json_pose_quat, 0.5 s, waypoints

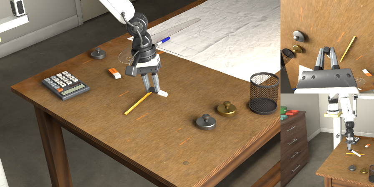R 575 307 105, 18 3 -98, -85 -50 -17, 15. Camera 1405 -488 777, -64 57 -51, 70 71 -8
{"arm": {"position": [0.575, 0.307, 0.105], "rotation": [0.059, -0.863, 0.496, -0.073], "gripper": 0.015}}

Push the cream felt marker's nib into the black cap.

{"arm": {"position": [0.553, 0.302, 0.069], "rotation": [0.123, -0.813, 0.563, 0.079], "gripper": 0.000}}
